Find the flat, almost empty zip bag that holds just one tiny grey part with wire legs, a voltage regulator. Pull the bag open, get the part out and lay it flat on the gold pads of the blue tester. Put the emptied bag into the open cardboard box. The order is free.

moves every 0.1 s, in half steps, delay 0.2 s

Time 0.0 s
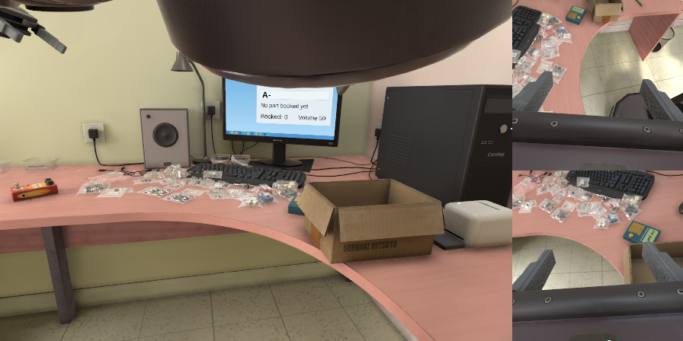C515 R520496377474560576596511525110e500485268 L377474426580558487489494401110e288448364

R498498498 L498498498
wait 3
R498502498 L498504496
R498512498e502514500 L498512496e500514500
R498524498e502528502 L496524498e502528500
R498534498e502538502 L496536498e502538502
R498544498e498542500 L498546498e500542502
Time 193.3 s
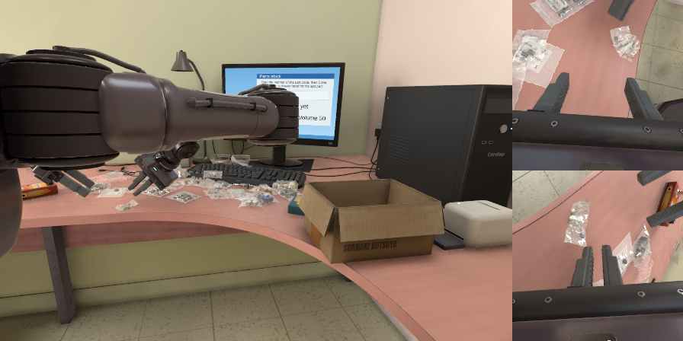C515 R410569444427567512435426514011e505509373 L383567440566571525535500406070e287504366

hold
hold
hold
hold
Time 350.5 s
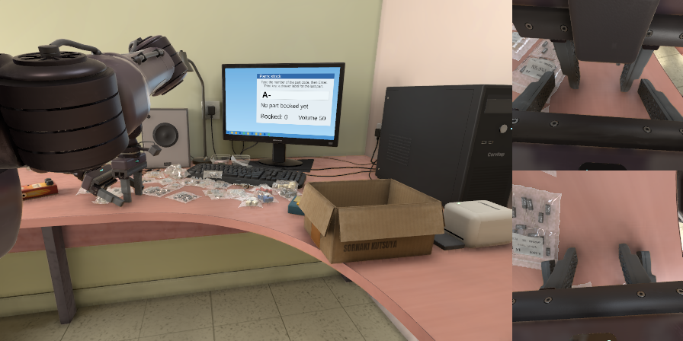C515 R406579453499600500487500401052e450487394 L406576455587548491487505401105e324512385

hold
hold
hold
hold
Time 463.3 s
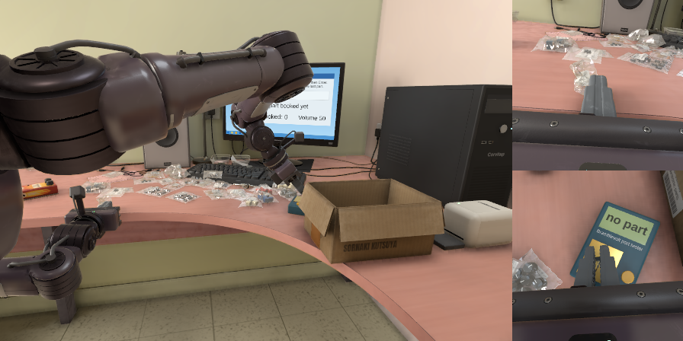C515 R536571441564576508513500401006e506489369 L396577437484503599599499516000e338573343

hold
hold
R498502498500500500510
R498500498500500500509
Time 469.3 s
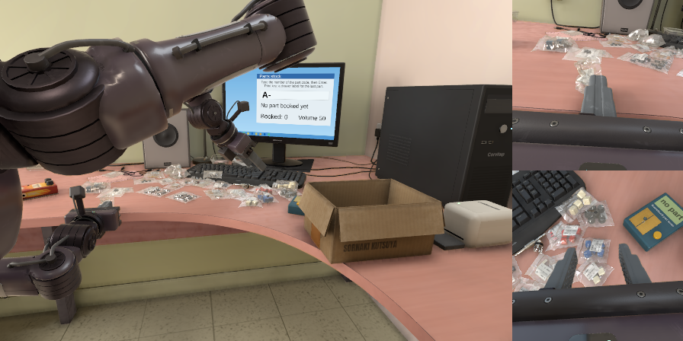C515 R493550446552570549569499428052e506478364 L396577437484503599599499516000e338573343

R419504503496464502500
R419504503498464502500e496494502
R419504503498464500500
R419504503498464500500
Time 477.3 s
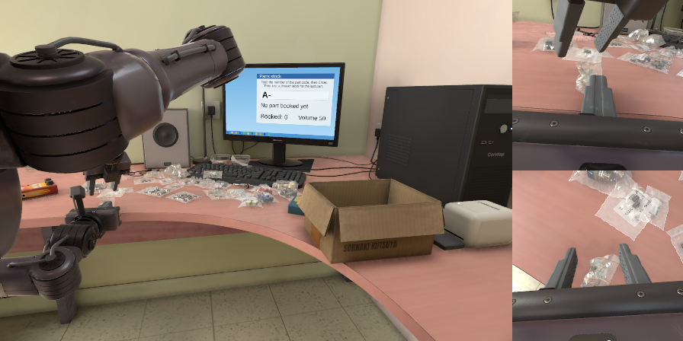C515 R387570445458582540570501571052e479484388 L396577437484503599599499516000e339573343

hold
hold
hold
hold
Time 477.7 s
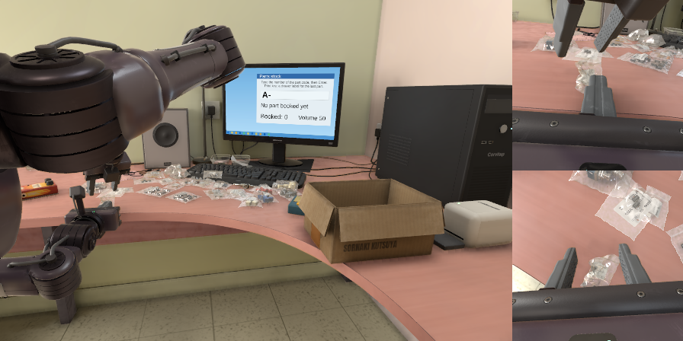C515 R387570445458582540570501571052e479484388 L396577437484503599599499516000e339573343

hold
hold
hold
hold
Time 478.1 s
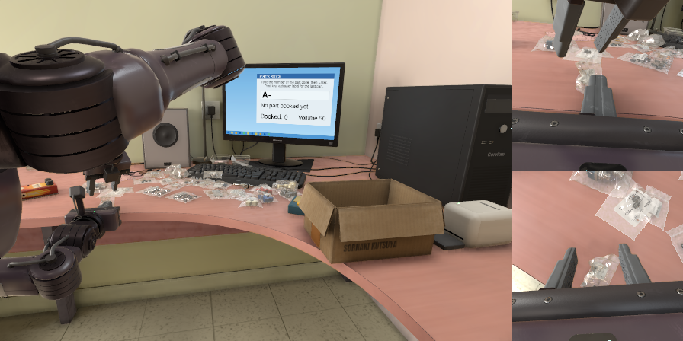C515 R387570445458582540570501571052e479484388 L396577437484503599599499516000e339573343

hold
hold
hold
hold
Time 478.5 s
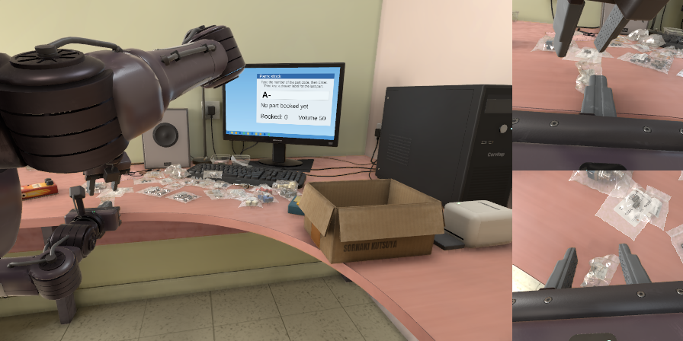C515 R387570445458582540570501571052e479484388 L396577437484503599599499516000e339573343

hold
hold
hold
hold
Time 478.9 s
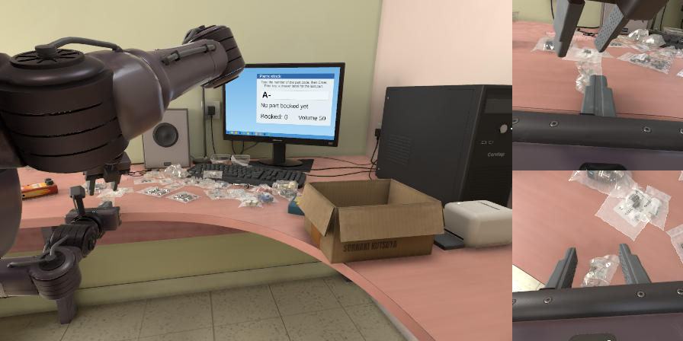C515 R387570445458582540570501571052e479484388 L396577437484503599599499516000e339573343

hold
hold
hold
hold
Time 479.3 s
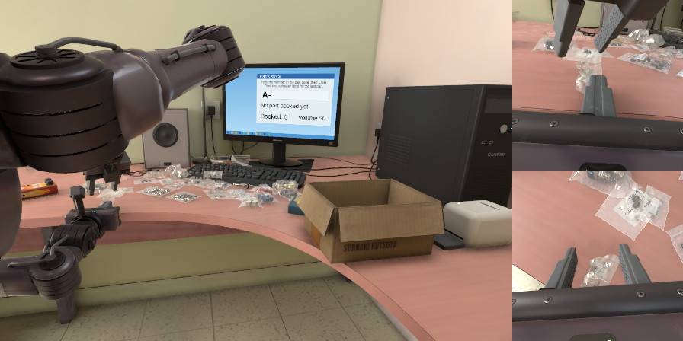C515 R387570445458582540570501571052e479484388 L396577437484503599599499516000e339573343

hold
hold
hold
hold
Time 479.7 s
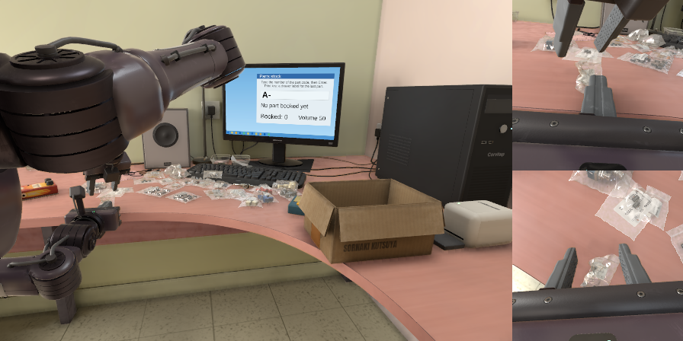C515 R387570445458582540570501571052e479484388 L396577437484503599599499516000e339573343

hold
hold
hold
hold
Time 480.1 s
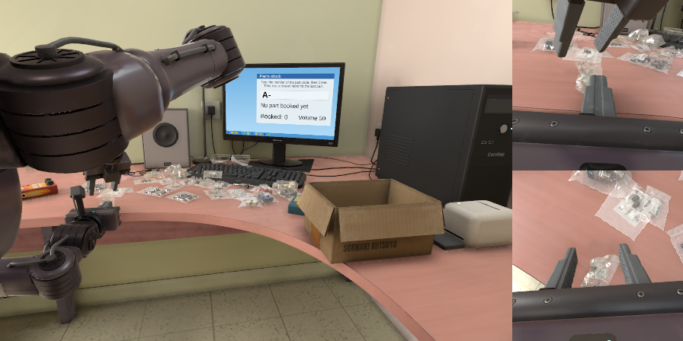C515 R387570445458582540570501571052e479484388 L396577437484503599599499516000e339573343

hold
hold
hold
hold
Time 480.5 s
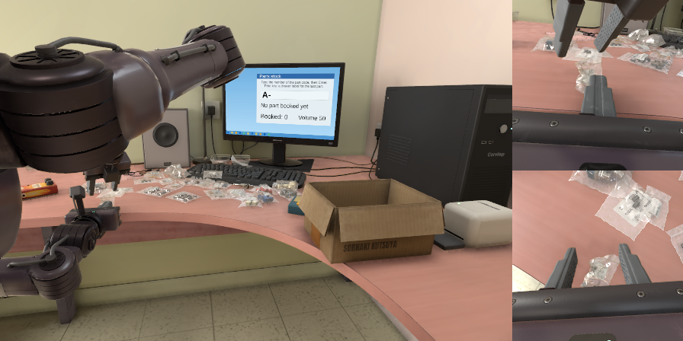C515 R387570445458582540570501571052e479484388 L396577437484503599599499516000e339573343

hold
hold
hold
hold
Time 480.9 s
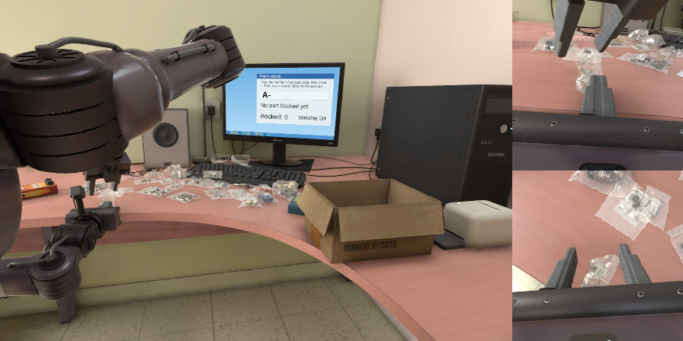C515 R387570445458582540570501571052e479484388 L396577437484503599599499516000e339573343

hold
hold
hold
hold
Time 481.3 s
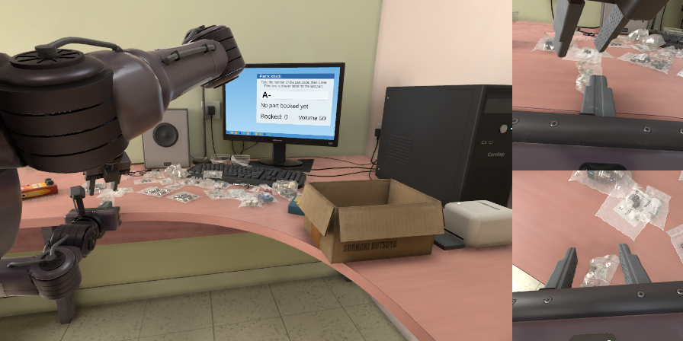C515 R387570445458582540570501571052e479484388 L396577437484503599599499516000e339573343

hold
hold
hold
hold
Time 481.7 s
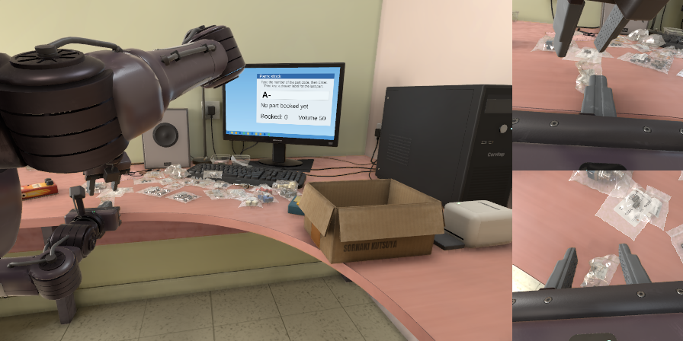C515 R387570445458582540570501571052e479484388 L396577437484503599599499516000e339573343

hold
hold
hold
hold
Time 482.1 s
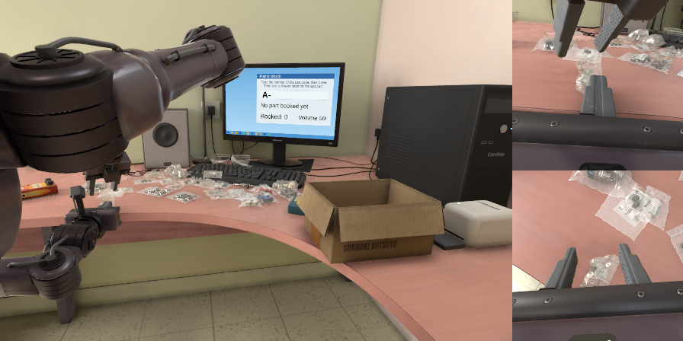C515 R387570445458582540570501571052e479484388 L396577437484503599599499516000e339573343

hold
hold
hold
hold
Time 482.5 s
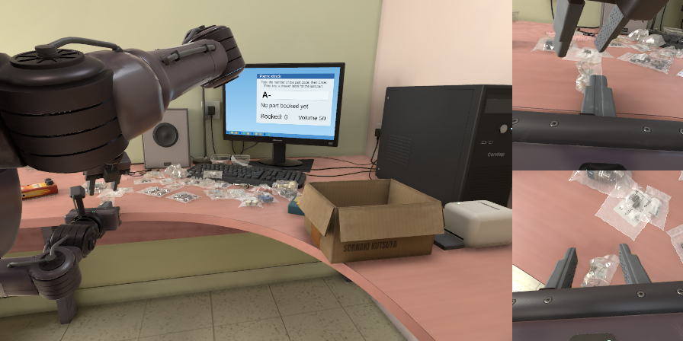C515 R387570445458582540570501571052e479484388 L396577437484503599599499516000e339573343

hold
hold
hold
hold
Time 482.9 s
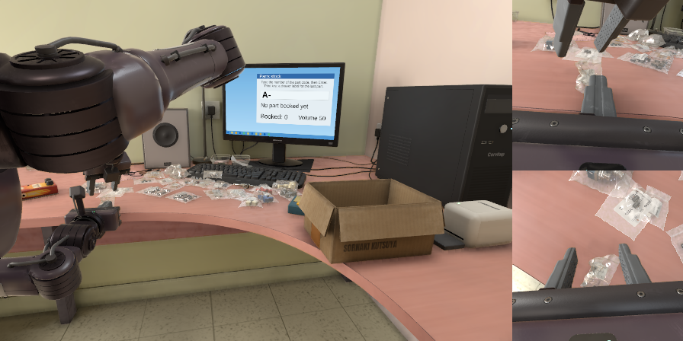C515 R387570445458582540570501571052e479484388 L396577437484503599599499516000e339573343

hold
hold
hold
hold
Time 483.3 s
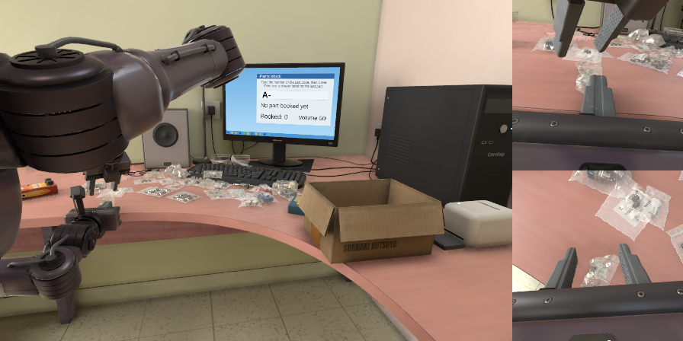C515 R387570445458582540570501571052e479484388 L396577437484503599599499516000e339573343

hold
hold
hold
R502504498500516498503e485494504
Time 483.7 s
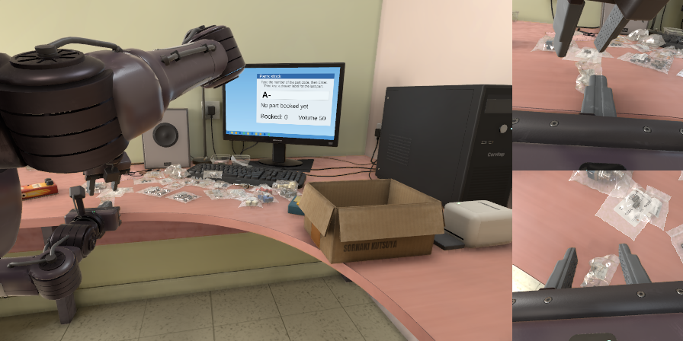C515 R387570445458582540570501571052e479484388 L396577437484503599599499516000e339573343

R506508499498532498500
R506506499496536498500
R508508499496536498500
R508510499496536498500
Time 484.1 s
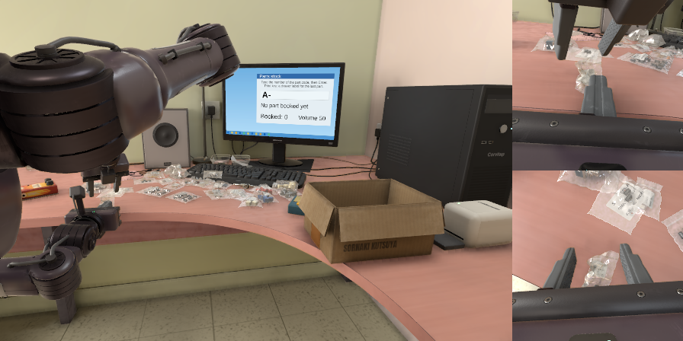C515 R389572446469583546584501554055e475483389 L396577437484503599599499516000e339573343

R508512499496534498500
R504512498498524498500
R502516498500514498500
R502520496500510500500
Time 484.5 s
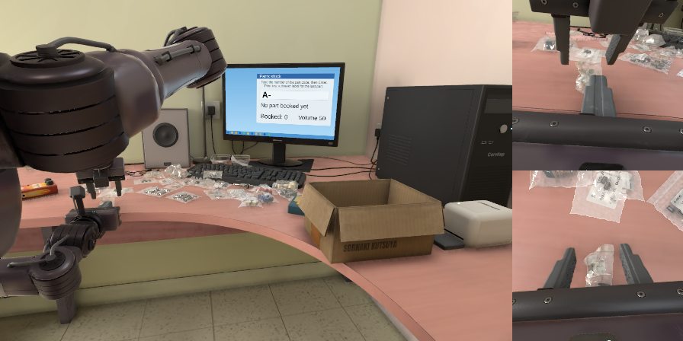C515 R390575446481585550594501534055e469484391 L396577437484503599599499516000e339573343

R502520496500508500500
R500510498
hold
hold
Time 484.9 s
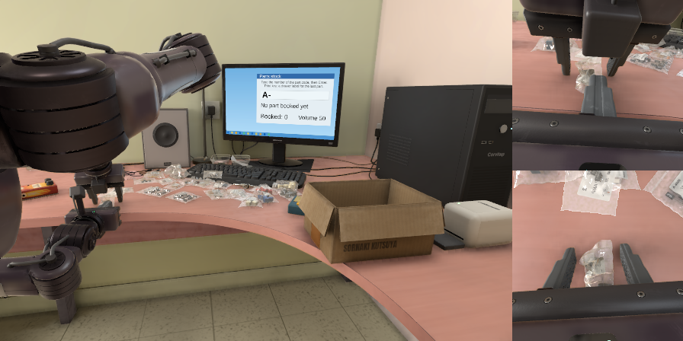C515 R391578445484585551595501530055e467486392 L396577437484503599599499516000e339573343

R498498498500500500475
hold
hold
hold
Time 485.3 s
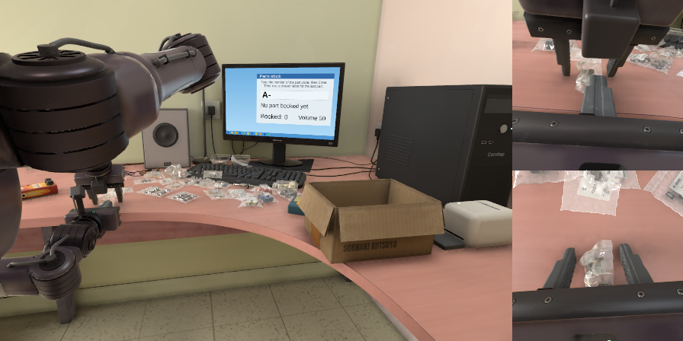C515 R391578445484585551595501530055e467486392 L396577437484503599599499516000e339573343

hold
hold
hold
hold
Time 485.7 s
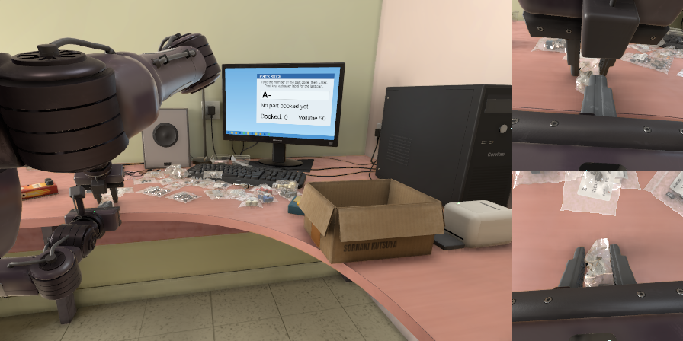C515 R391578445484585551595501530030e467486392 L396577437484503599599499516000e339573343

R500500498500500500490
R500500498500500500490
R498498498500500500490
R498498500
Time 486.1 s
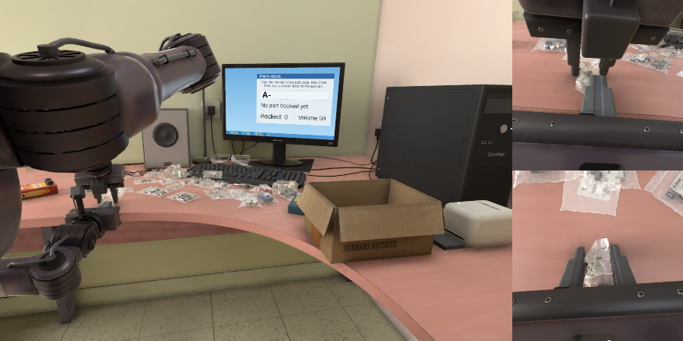C515 R391578445484585551595501530030e467486392 L396577437484503599599499516000e339573343

hold
R500500498500500500490
R498500498500500500490
R498498498500500500490
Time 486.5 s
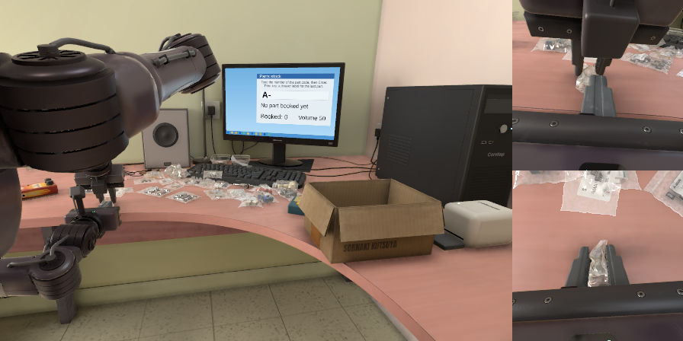C515 R391578445483585551595501530020e467486392 L396577437484503599599499516000e339573343

hold
R500498498500500498504
hold
hold
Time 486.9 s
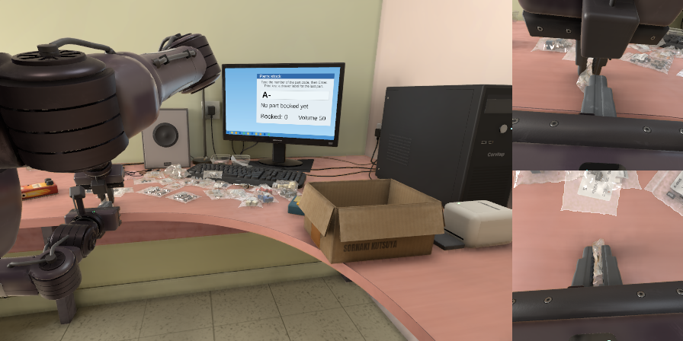C515 R391578445484585550595500530014e467486392 L396577437484503599599499516000e339573343

R500500500502500500493
hold
hold
R498498498
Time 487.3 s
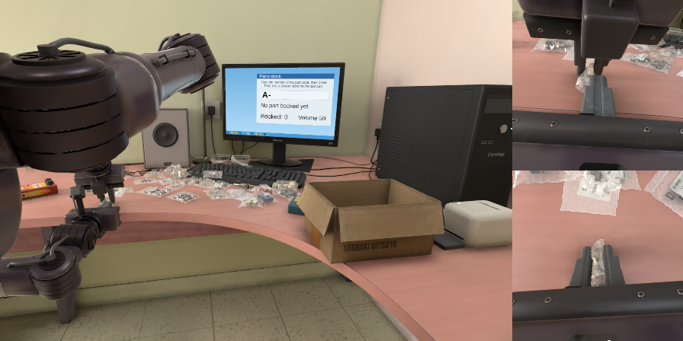C515 R391578445484584551595500530013e467486392 L396577437484503599599499516000e339573343

hold
R498498498500500500503
R498498498500500500495
hold
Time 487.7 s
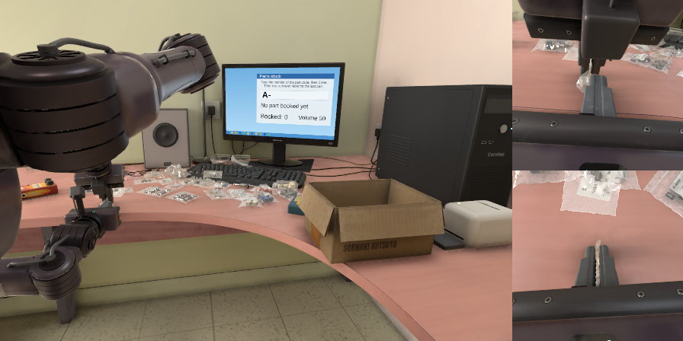C515 R391578445484584551595500530005e467486392 L396577437484503599599499516000e339573343

hold
hold
hold
hold
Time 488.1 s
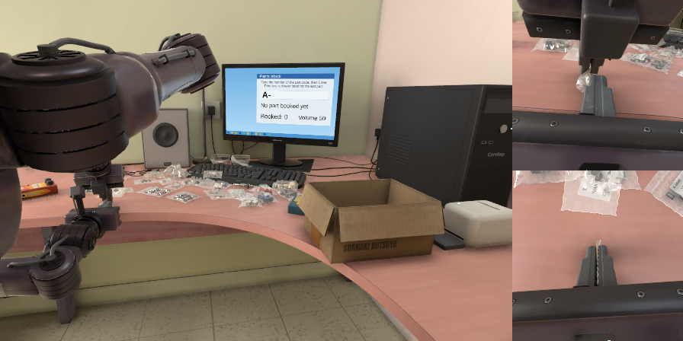C515 R391578445484584551595500530002e467486392 L396577437484503599599499516000e339573343

R500494500 L498492498501498494500
R500484502 L497484494501498488500e503506490
R500468504e498482496 L494478479502500486500e496510477
R502456504500502500500e501476492 L486478464502500486500e484508478
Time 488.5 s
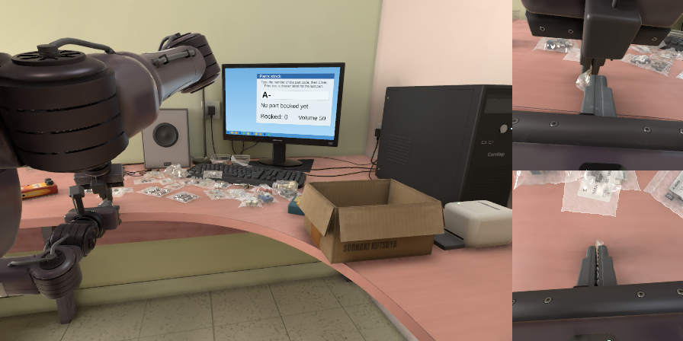C515 R391577446484584551595500530002e467486392 L396575437484503599599495516000e339573342

R508452503506508501500e505478492 L474478459500504486500e459504487
R516452502512514503500e509480491 L466480462495510487500e435502487
R522452500512518503500 L453480469491516487500e415502468
R522450498512518501500 L445478474487522487500e398492460
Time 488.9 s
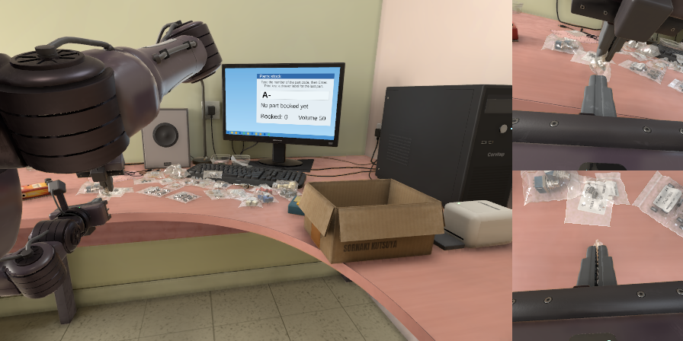C515 R393567447486582556597500524002e468480390 L391571429488506599598485513000e330575337

R523450496514518502500 L442476475487524487500e383474471
R520456498514516502500 L446476476487522487500e380456491
R512474499508510501500 L468486484493514493500e423464501
R504490498
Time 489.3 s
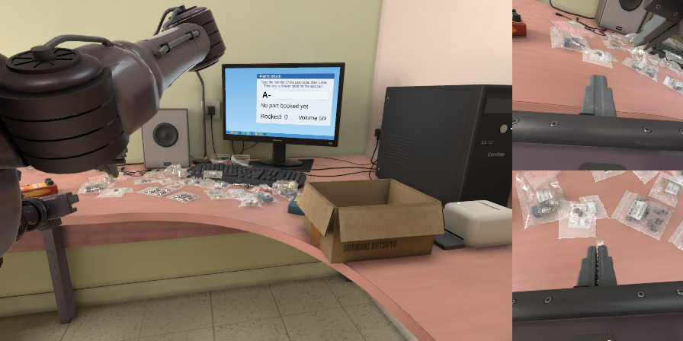C515 R398556447493575565599500510002e470475387 L377565423507517598597474497000e306570331

L502498500500500500500
hold
L500498498
hold
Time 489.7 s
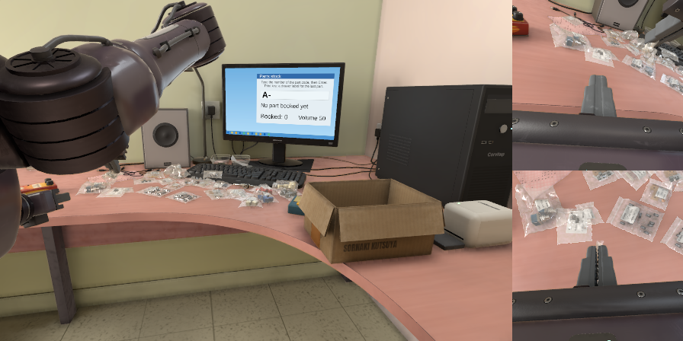C515 R399555447493575565600500510001e470475387 L377565423508518598597474496000e302568331

hold
hold
hold
hold
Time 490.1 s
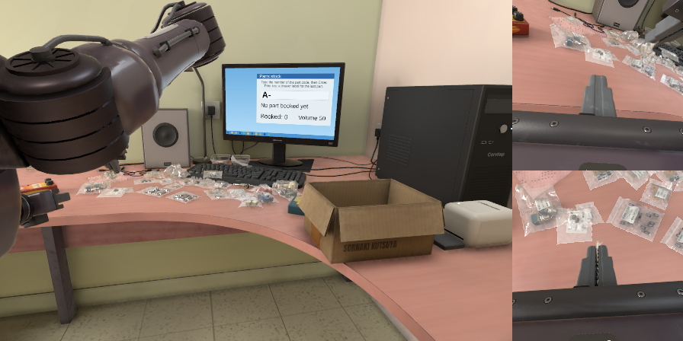C515 R398555447494575565600500510002e470475387 L377565423508518598597474497000e302568331

hold
hold
hold
hold
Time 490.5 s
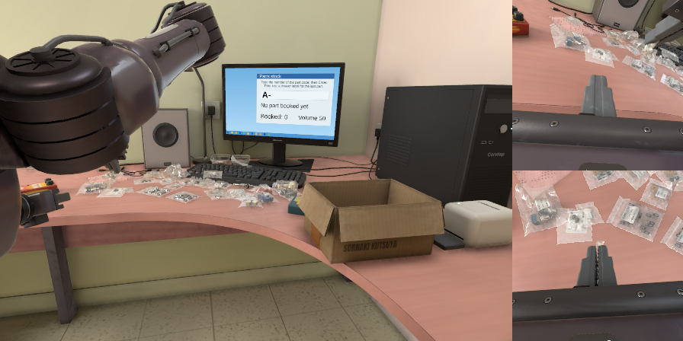C515 R398555447493575565600500510001e470475387 L377566423508518598597474497000e302568331

hold
hold
hold
hold
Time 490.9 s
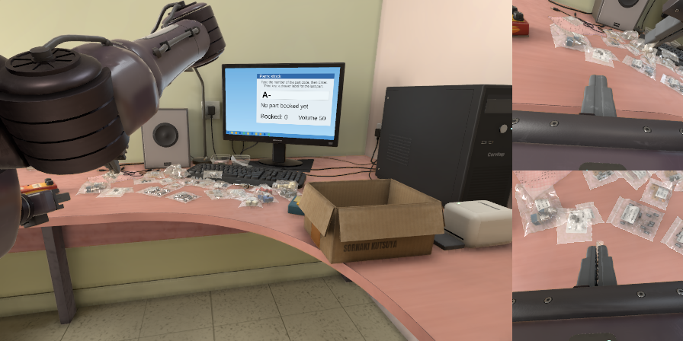C515 R398555447494575565600500510001e470475387 L377565423508518598597474497000e302568331

hold
hold
hold
hold
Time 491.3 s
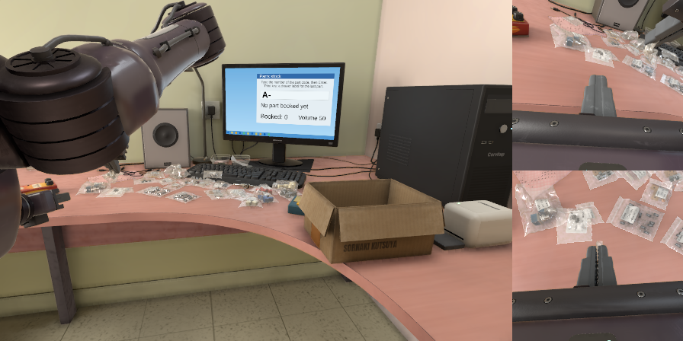C515 R398555447494575565600500510001e470475387 L377565423508518598597474497000e302568331

hold
hold
hold
hold
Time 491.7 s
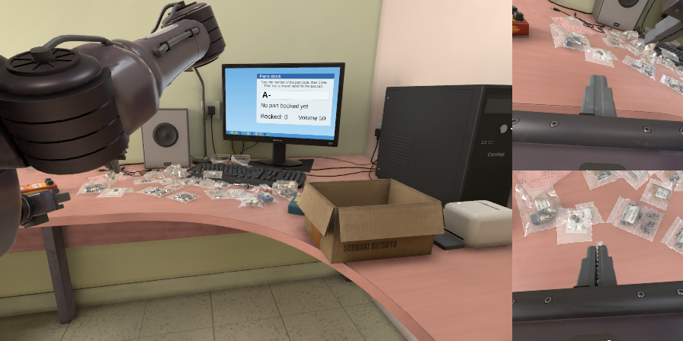C515 R398555447493575565600500510001e470475387 L377565423508518598597474497000e302568331

hold
hold
hold
hold
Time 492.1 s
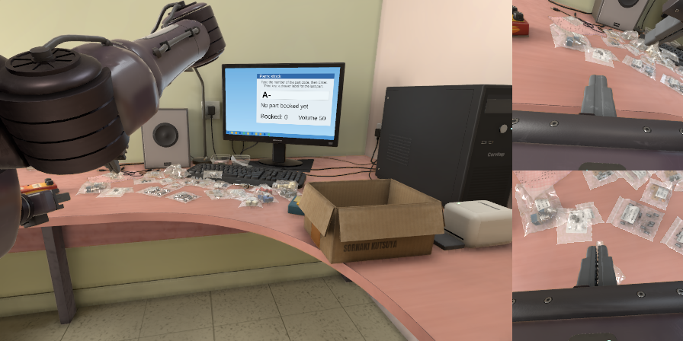C515 R398555447493575565600500510001e470475387 L377565423508518598597474497000e302568331

hold
hold
hold
hold
